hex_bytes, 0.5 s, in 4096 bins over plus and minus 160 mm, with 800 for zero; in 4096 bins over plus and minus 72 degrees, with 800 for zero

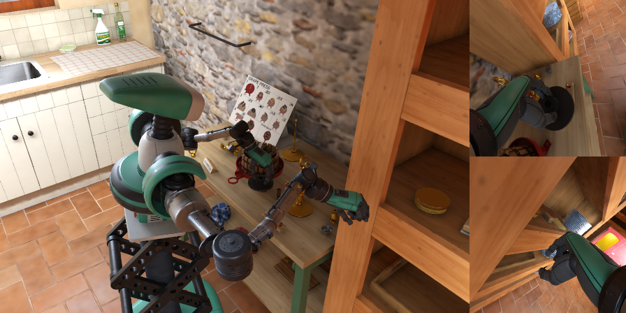R 369 829 916, 41 91 -9, 89 -42 -18, 18, tips 15 24 124, 15 70 126, 6 43 74, -10 40 66, -21 39 60. L 100 958 1303, 1 100 0, -89 1 45, 32, tips 15 -23 124, 24 -70 125, 5 -70 125, -10 -42 56, -22 -41 51. Base. Camera 1889, 0 55 84, 100 1 0

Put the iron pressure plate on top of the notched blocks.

800800800800800800D088008008008008008008008008008008008008008008003A3B1E6B0805801826D2C800800800800800800800800800800800800800800800800800800
